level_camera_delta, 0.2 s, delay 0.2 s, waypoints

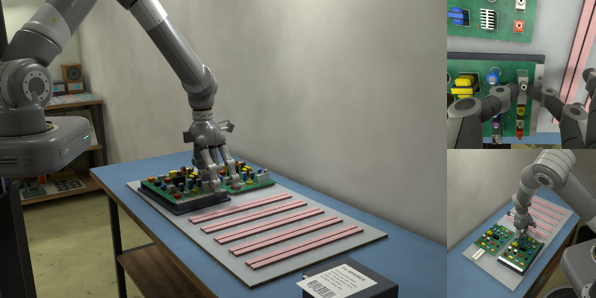R -57 427 1224, 5 100 -4, 55 -6 -83, 7, tips 0 -15 174, 30 97 176, 0 16 176, -30 94 176. Base. Camera 1301, -1 27 96, 100 3 0

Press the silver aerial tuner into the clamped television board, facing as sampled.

R499509498499500501493t500520491i500500500m500466483r500500500 B500500500
